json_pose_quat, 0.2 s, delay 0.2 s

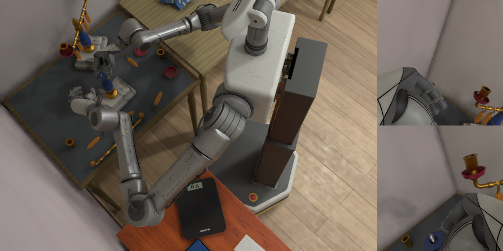R 668 46 215, -9 80 -59, 100 10 -1, 12, tips 15 30 134, 17 66 135, 7 49 68, -11 47 60. L 655 173 329, 27 -76 -59, -94 -34 0, 30, tips 15 -28 134, 25 -73 135, 6 -74 136, -11 -74 131. Base. Camera -29 705 1702, 17 -34 -92, -95 -31 -7
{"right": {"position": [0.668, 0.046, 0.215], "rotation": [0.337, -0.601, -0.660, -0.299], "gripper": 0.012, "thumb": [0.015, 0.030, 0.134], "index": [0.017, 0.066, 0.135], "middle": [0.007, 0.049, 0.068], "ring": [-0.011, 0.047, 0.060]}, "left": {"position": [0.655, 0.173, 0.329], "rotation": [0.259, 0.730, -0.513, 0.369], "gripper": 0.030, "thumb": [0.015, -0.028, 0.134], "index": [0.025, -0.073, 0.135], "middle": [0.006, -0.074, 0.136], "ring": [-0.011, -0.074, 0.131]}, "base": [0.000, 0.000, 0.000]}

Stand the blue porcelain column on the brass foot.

{"right": {"position": [0.667, 0.045, 0.199], "rotation": [0.336, -0.602, -0.660, -0.299], "gripper": 0.000, "thumb": [0.016, 0.051, 0.127], "index": [0.020, 0.047, 0.129], "ring": [-0.011, 0.046, 0.060]}, "left": {"thumb": [0.015, -0.027, 0.134]}}
